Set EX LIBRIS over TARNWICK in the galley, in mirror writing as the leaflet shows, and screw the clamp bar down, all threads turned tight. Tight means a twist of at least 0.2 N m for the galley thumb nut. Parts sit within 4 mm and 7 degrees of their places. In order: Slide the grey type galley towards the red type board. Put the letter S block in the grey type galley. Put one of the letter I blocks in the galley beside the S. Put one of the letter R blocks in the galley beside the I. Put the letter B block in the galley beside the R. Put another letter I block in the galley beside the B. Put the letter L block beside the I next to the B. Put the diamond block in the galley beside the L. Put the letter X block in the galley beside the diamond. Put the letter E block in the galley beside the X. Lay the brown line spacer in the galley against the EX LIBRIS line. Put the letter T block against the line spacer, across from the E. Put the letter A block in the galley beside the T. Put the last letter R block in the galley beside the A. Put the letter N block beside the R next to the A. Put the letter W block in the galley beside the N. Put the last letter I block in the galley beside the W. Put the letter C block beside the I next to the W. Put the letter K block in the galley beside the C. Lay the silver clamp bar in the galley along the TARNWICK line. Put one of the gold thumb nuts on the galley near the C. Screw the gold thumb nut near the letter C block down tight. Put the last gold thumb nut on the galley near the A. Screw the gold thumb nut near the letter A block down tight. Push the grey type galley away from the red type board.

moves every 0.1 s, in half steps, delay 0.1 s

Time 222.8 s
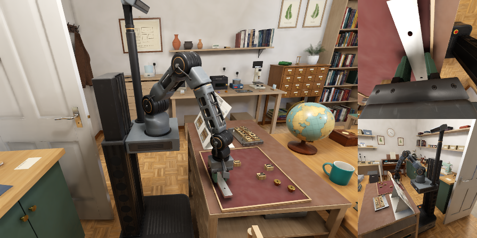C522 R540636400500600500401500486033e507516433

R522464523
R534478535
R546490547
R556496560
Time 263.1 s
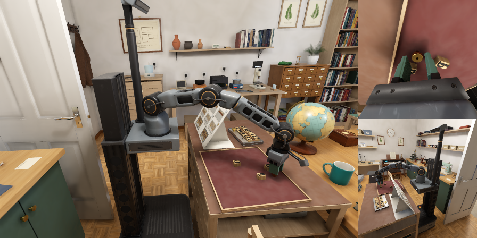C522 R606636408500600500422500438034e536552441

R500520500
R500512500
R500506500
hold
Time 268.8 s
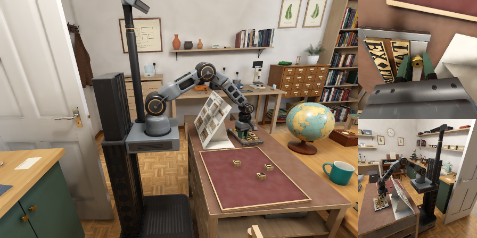C522 R598636491500600500405500468026e535530482

R500500500502600500500
R500500500500602500500
R500500500500598498500
R500500500500580498500
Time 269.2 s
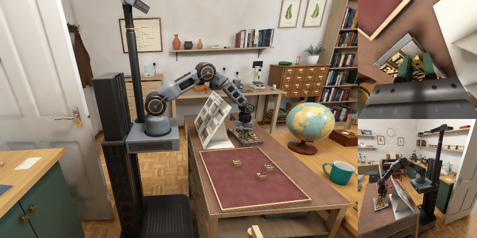C522 R598636491500600500410500543026e535530482

R500500500500558500500
R500500500500530500500
hold
hold
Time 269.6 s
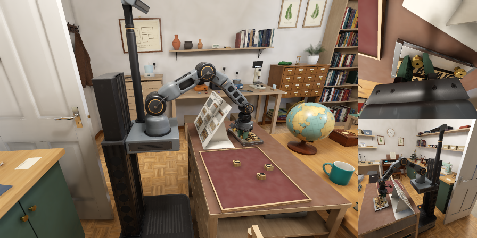C522 R598636491500600500437500578026e535530482

R500500500500500500510
R500500500500502500506
hold
hold
hold
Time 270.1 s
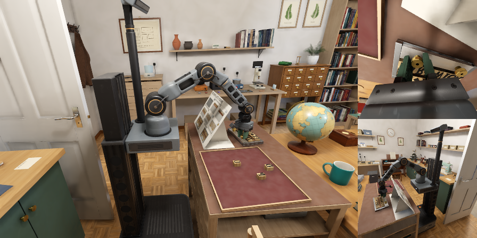C522 R598636491500600500438500579026e535530482

hold
R500500500500496500500
R500500500500480500500
R500500500500460500500
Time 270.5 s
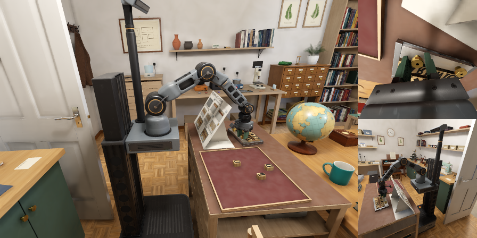C522 R598636491500600500437500578032e535530482

R500500498500436500500
R500500498500418500500
R500500500500412500500
R500500500500414500500
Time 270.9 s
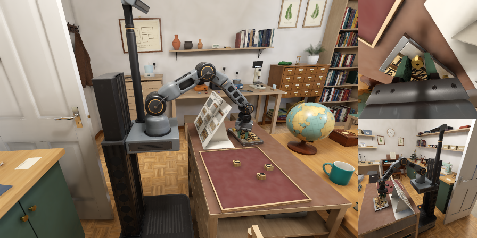C522 R598636490500600500409500542032e535530482

R500500500500428500500
R500500500500450500500
R496500501500474500500
R493500497
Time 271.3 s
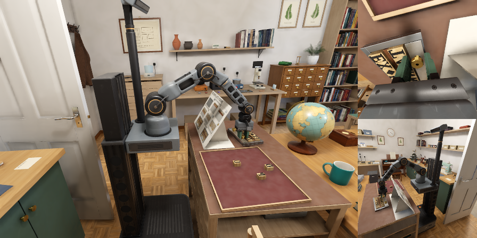C522 R598636490500600500401500487032e534530482

R497500480
R503500465
R510500472
R513500494498500500500
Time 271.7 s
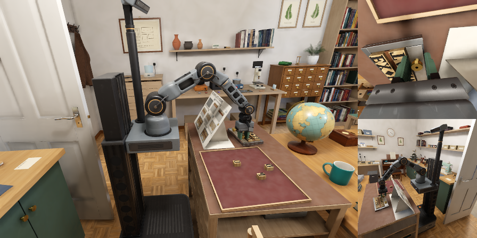C522 R598636487500600501401500485033e534529480

R507500521
R498500539
R497498545
R495500541
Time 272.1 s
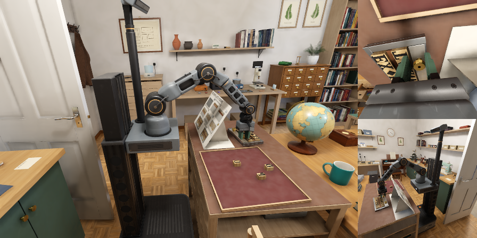C522 R599636490500600500401500485032e535531482

R490500526
R486498504
R493500479
R502500461
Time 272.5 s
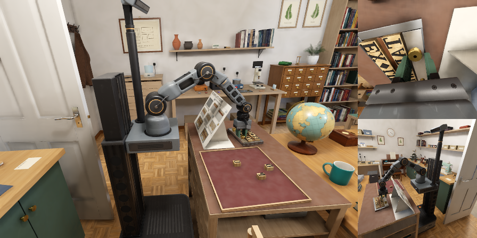C522 R597636495500600500401500485033e534529484

R505500455
R505500455
R510500474
R514500496
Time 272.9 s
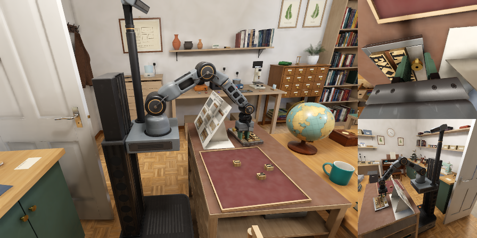C522 R598636486500600500401500485032e535530480

R507500519
R498500537
R495500547
R495500543
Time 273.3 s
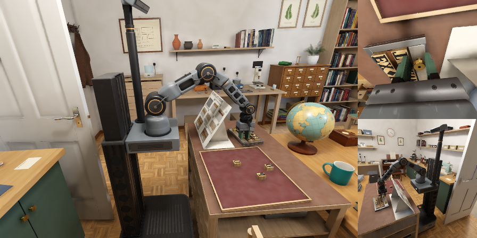C522 R599636491500600500401500485033e535531483

R490500526
R486500504
R493500479
R502500461
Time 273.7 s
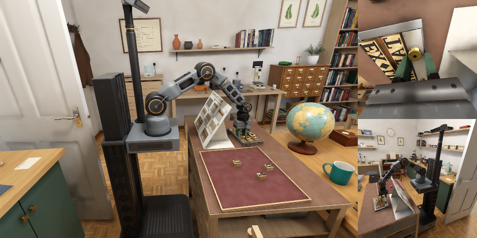C522 R597636495500600499401500485032e534530485

R505500453
R505500455
R510500474
R514500496
